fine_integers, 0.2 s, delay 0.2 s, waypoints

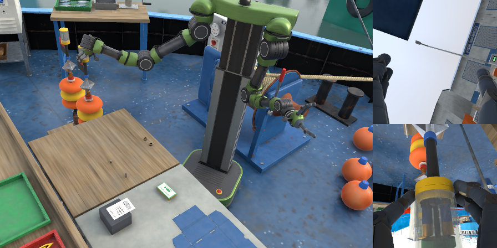R 335 -878 1159, -11 -62 -78, 98 -20 1, 56, tips 0 -37 146, 12 36 147, -12 36 147. L 403 522 1298, 59 55 59, 43 40 -81, 126, tips 0 75 145, 12 -74 147, -12 -74 147. Base. Camera 1775 413 2178, -73 -28 -63, -43 90 10
33540,-87796,115891,20304,16494,-7005,5599,0,-3697,14558,1151,3645,14667,-1152,3577,14701,40262,52216,129831,-8894,3878,-7544,12610,0,7516,14544,1151,-7407,14654,-1152,-7407,14654,0,0,0

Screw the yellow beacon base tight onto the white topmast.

33597,-87728,115812,20362,16509,-6997,6182,0,-3997,14558,1151,3988,14670,-1152,3913,14702,40259,52249,129819,-8988,3937,-7589,12610,0,7519,14543,1152,-7410,14652,-1151,-7410,14652,13,-9,7
